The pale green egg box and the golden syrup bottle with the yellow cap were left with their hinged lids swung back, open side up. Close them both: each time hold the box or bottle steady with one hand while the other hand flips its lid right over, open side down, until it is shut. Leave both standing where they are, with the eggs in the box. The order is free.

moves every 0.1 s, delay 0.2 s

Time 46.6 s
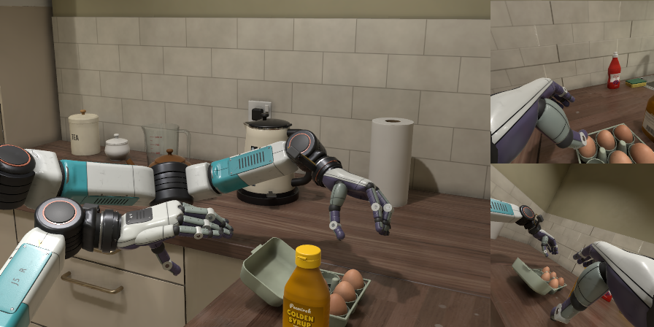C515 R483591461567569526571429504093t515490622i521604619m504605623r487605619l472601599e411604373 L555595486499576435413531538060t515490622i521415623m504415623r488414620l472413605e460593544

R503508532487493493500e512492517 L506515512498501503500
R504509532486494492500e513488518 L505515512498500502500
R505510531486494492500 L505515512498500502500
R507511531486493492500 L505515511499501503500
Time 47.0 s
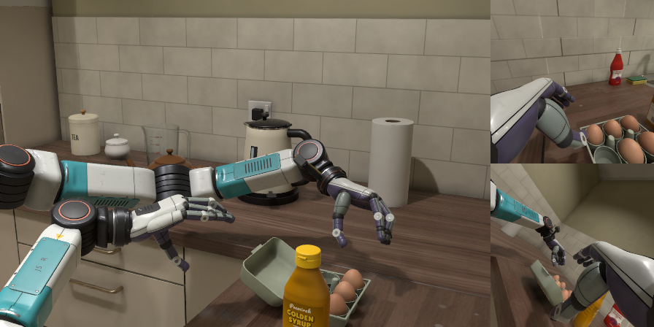C515 R485595476573566519561425527093t515490622i521604619m504605623r487605619l472601599e417601381 L558602491495574432412529538060t515490622i521415623m504415623r488414620l472413605e461594542

R509512530487493493500 L504514509499501503500
R510512528487493493500 L503513508498500502500
R511512525487494493500e508490517 L503513507499500502500
R509510518491495495500e506491513 L502510504500501501500
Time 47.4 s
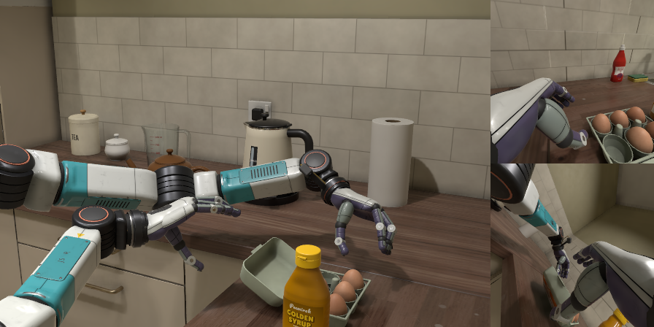C515 R489600489579560513548427549093t515490622i521604619m504605623r487605619l472601599e421598390 L559609496491571430411526538060t515490622i521415623m504415623r488414620l472413605e463594538

R503504508496497497500
L500500500500500500500
hold
hold
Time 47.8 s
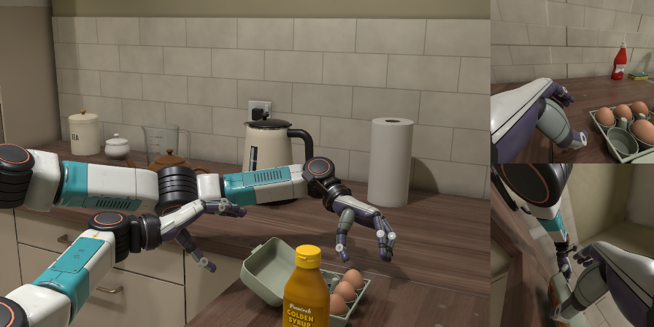C515 R491602494581557511542429557093t515490622i521604619m504605623r487605619l472601599e423595393 L560612497490571430411526539060t515490622i521415623m504415623r488414620l472413605e464593536

hold
hold
R499500501
hold
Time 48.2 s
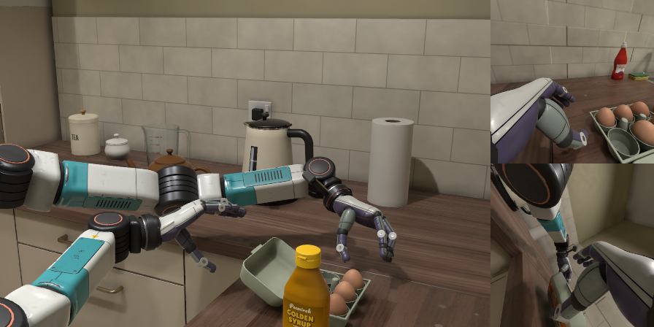C515 R492602493581557511542429557093t515490622i521604619m504605623r487605619l472601599e423595393 L560612497490571430411525539060t515490622i521415623m504415623r488414620l472413605e464593536

R500500502 L500500501
hold
hold
R504502500 L497507492500502500500t500498500i500502500m500502500r500501500l500501500
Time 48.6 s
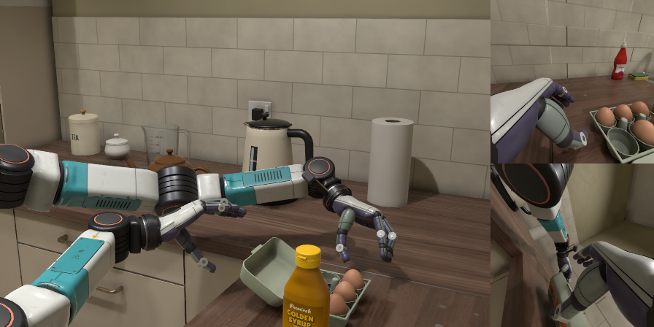C515 R491603494581557511542429557093t515490622i521604619m504605623r487605619l472601599e423596394 L560612497490571430411525539060t515490622i521415623m504415623r488414620l472413605e464593536

R508505499 L495514484499504500500t500497500m500501500r500503500l500503501
R510506499 L495517480499504500500t500488499i500507501m500503500r500503500
R510505499500501500500 L495516481500504500500t500499500i500502500l500499500
R509505499 L495511484500504500500t500494499i500504500m500502500l500501500
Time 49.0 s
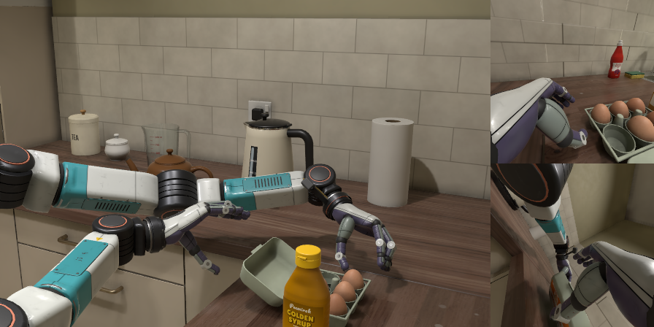C515 R495605494581557511542429557093t515490622i521604619m504605623r487605619l472601599e423597394 L559617491487570430413526542053t515485622i521418623m504416623r488416620l472416606e464596534

R509505499 L495505488500503501500t501487497i500508499m500504499
R509505499 L495502489500503500500t500504500i500496500m499500500l500501500
R508505500 L495502491500503500500i500496500m500499500
R505503500 L497501495i500495500l500501500
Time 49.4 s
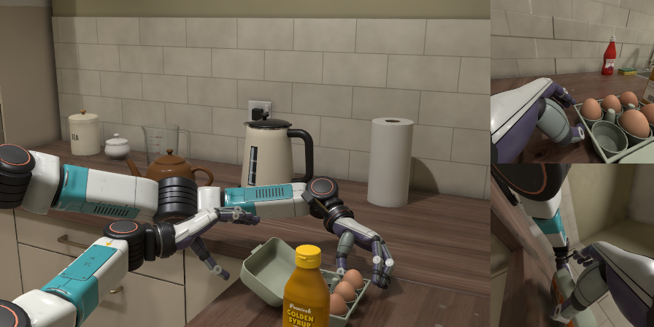C515 R499607494581557511543429556093t515490622i521604619m504605623r487605619l472601599e423598396 L557620486483571431415525546039t516476620i521424623m504420622r488417620l472417606e465598532

L499500498t500505500
Lt500501500
hold
hold
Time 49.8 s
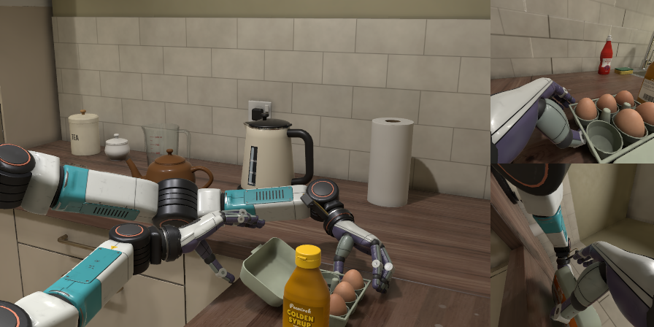C515 R500608494581557511543429556093t515490622i521604619m504605623r487605619l472601599e422599396 L556621484482570431416525548054t515487622i521418623m504418623r488417620l472418606e465599531

hold
hold
R500499501 L499498500
hold
R499499501
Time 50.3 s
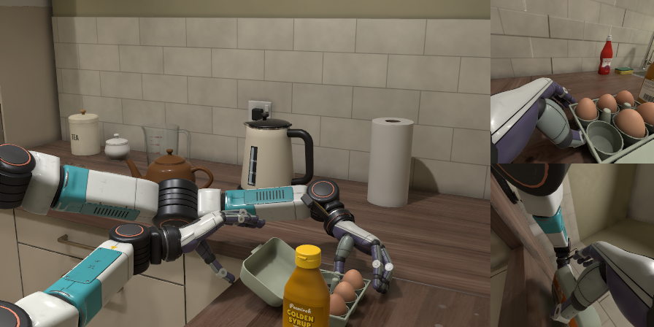C515 R501608493581557511543429556093t515490622i521604619m504605623r487605619l472601599e423599396 L556621484482570431416525548054t515487622i521418623m504418623r488417620l472418606e465599531

hold
R500500499 L500500499
R502500498 L500500499t500497500i500501500m500503500r500503500l500511502
R506500498e501496500 Lt500494500i500505500m500506500r500507500
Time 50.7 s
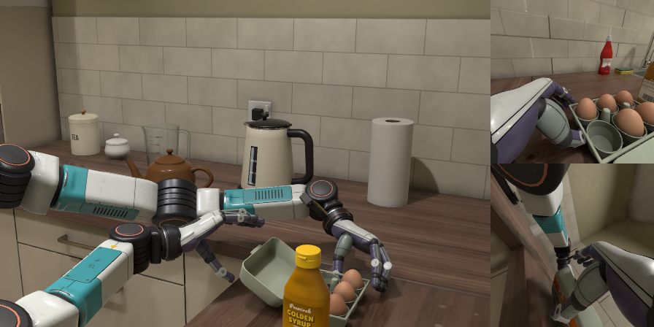C515 R500608494581557511543429556093t515490622i521604619m504605623r487605619l472601599e422599397 L555621484482570431416525548054t515487622i521418623m504418623r488417620l472418606e464599531

R509500498 Lt500491500i500508500m500509500r500510500
R509500498501500500500 Lt500502500i500509500m500510500r500510500
R509500499 L499499501i500502500m500504500r500505500
R509500499 Lt500503500i500504500r500504500
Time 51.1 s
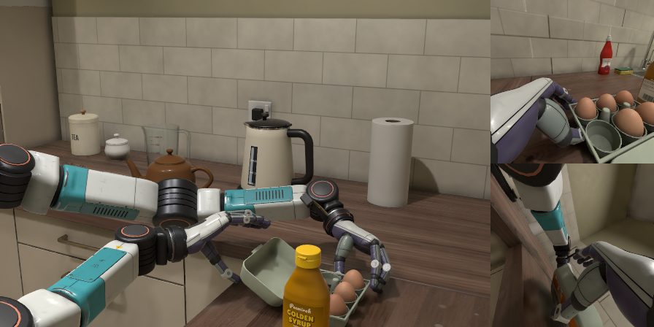C515 R504608493581557511543429556093t515490622i521604619m504605623r487605619l472601599e423598397 L556621484482570431416525548043t515482622i521423623m504426623r488425620l472428608e464599531

R509500498 Lt500497499i500504499r500503500l500502500
R509501497 L500499500t500497500m500499500
R509495497 Lt500496500i500504500r500502500l500502500
R508483497
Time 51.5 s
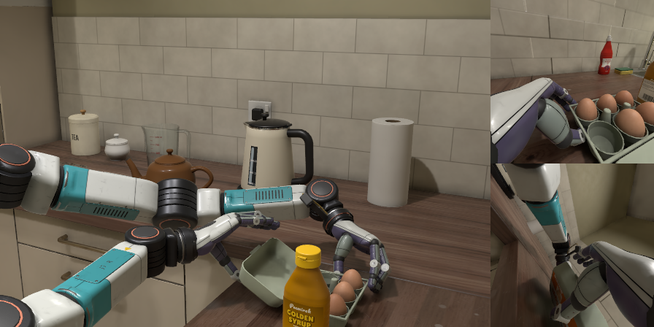C515 R508609492581557511543429556093t515490622i521604619m504605623r487605619l472601599e423598398 L556621484482570431416525548043t515485622i521426623m504428623r488431620l472430608e464599531

R508474496e506477498 Lm500501500r500501500
R511470494
R516470491
R521471489
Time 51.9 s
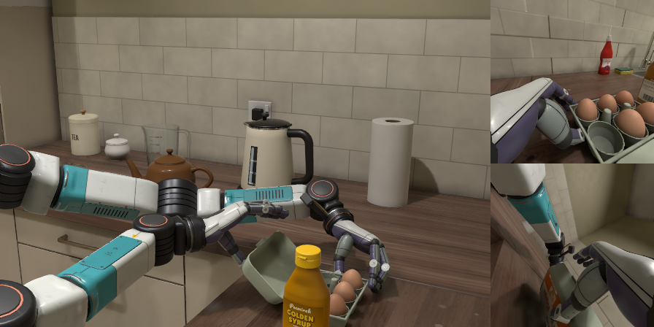C515 R513599490581557511543429556093t515489622i521604619m504605623r487605619l472601599e425590398 L556621484482570431416525548043t515485622i521426623m504428623r488433620l472431608e465599531

R525476486
R529482484
R532490484
R532498484e502491510
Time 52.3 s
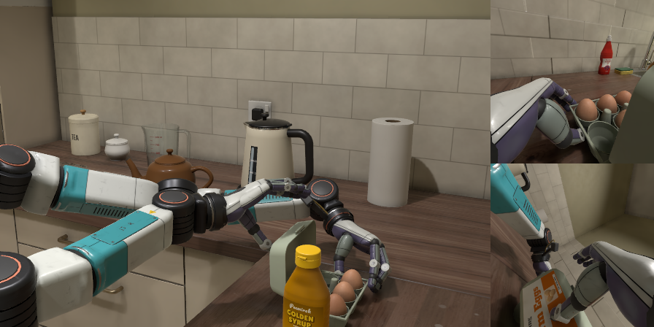C515 R524588484581558511543429556093t515489622i521604619m504605623r487605619l472601599e426581398 L556621484482570431416525548042t514485622i521426623m504428623r488433620l472431608e464599531

R530505484500500500500e502497512
R526510486 L499499500
R521514488
R516515491 L500500500
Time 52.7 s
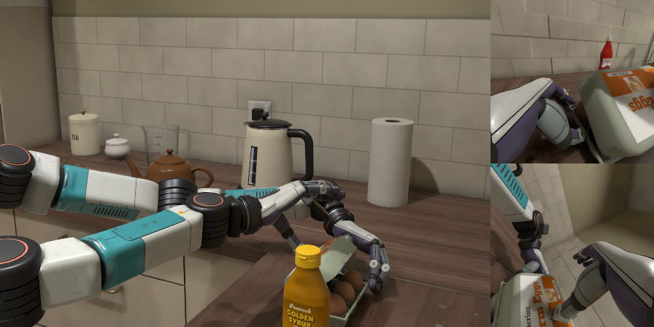C515 R538590477581558511543429556093t515489622i521604619m504605623r487605619l472601599e427580404 L556621484482570431416525548042t514485622i521426623m504428623r488433620l472431608e465599531

R511513495 L499499501
R507511498 L499499501
R504508499
R501505499 Lt501498499
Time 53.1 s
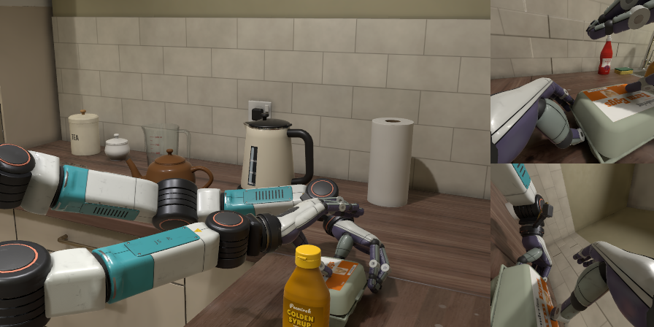C515 R544596474581558511543429556093t514491622i521604619m504605623r487605619l472601599e427584409 L555621484482570431416525548042t514484622i521426623m504428623r488433620l472431608e464599531

hold
R500502498t504495499 L500499499
R500502498
Rt505493498
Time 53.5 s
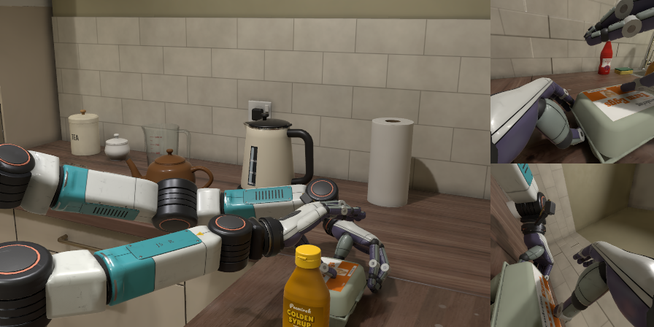C515 R544597474581558511543429556093t512494623i521604619m504605623r487605619l472601599e427584410 L555621484482570431416525548041t514484622i521426623m504428623r488433620l472431608e464599531

Rt506491498
L500500500
Rt506490498 L500500499
R500502500t507489498
Rt507488497
Rt507488497
Rt508487497
R500501499t508486497 Lt502499500
R498496499t509486496 Lt501500500i500501500
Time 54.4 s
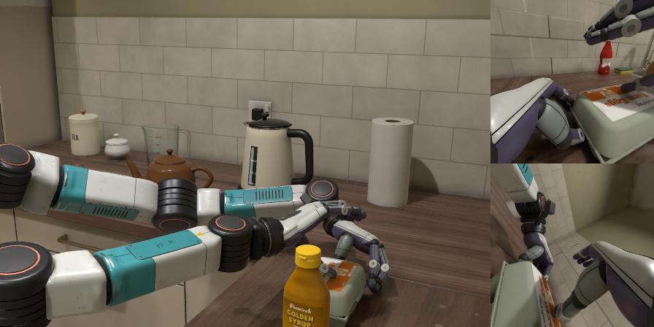C515 R544597474581558511543429556093t513494622i521604619m504605623r487605619l472601599e427584409 L555621484482570431416525548041t514484622i521427623m504428623r488433620l472431608e464599531

R496491499t508486496 Lt500501500i500499500
R495485499 Lm500499500r500499500l500499500
R494479499 L500499501t500501500i500499500m500498500r500498500l500498500
R494475499t496506502 L504497506500498500500t500501500i500498500r500498500
